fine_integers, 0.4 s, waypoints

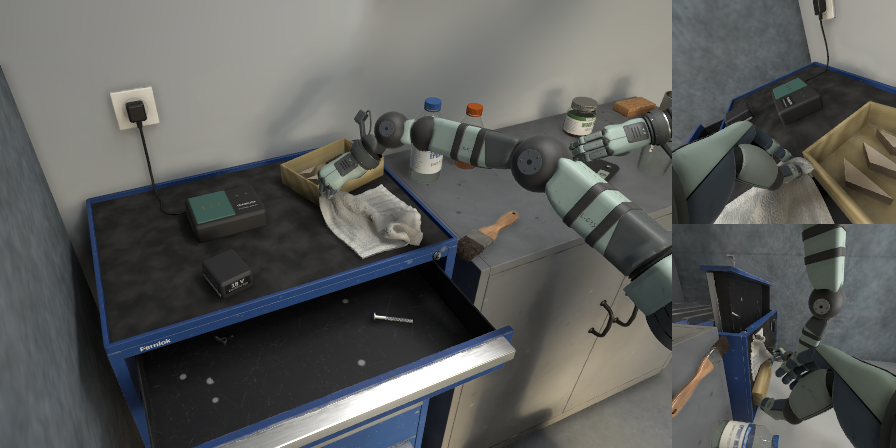R 428 -5 281, 69 21 -70, -3 96 26, 31, tips 13 18 105, 18 61 105, 3 61 105, -11 61 102. L 720 406 180, 44 3 -90, 6 -100 -1, 0, tips 13 -29 105, 14 -42 105, 5 -38 53, -8 -35 48. Camera -87 864 806, 68 -41 -61, -51 -86 0
42766,-487,28080,968,23626,3298,3069,1293,1757,10454,1804,6053,10536,313,6120,10509,-1053,6112,10224,71993,40604,18015,-30416,-850,-7046,0,1298,-2892,10492,1408,-4225,10525,526,-3781,5292,-835,-3508,4762

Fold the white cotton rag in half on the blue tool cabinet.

42770,-518,28080,943,23593,3282,3090,1268,1762,10473,1801,6059,10534,363,6167,10456,-1056,6107,10228,72333,40724,18547,-30381,-864,-7434,0,1706,-6126,8838,2133,-1198,8616,526,-3789,5272,-832,-3506,4747
